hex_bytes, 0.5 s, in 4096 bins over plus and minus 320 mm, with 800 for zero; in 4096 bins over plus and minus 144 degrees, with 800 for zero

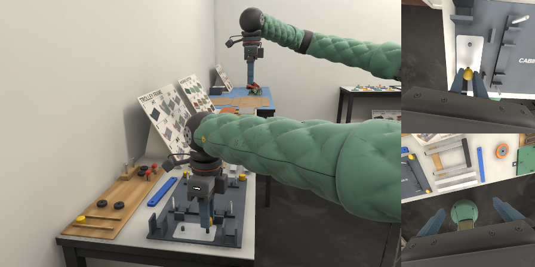R 188 111 1070, 0 100 0, 19 0 98, 110. L 4 372 553, 0 100 0, 35 0 94, 21. Base. Camera 1218, -1 29 96, 100 3 0

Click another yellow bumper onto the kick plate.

800800800800800800000802804826800800800FFF800800800
